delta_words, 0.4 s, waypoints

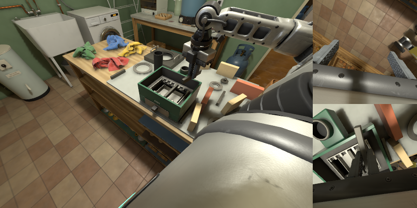R 157 294 415, 4 100 4, 61 1 -79, 12. L -414 183 61, -16 97 20, 91 23 -35, 110. Base. Head -38 50. Camera 472, 0 77 64, 100 0 0

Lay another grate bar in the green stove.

R left 60 down 38 near 22 tipnear 2 ccw 14 tipleft 2 close 12 L right 0 B500500500
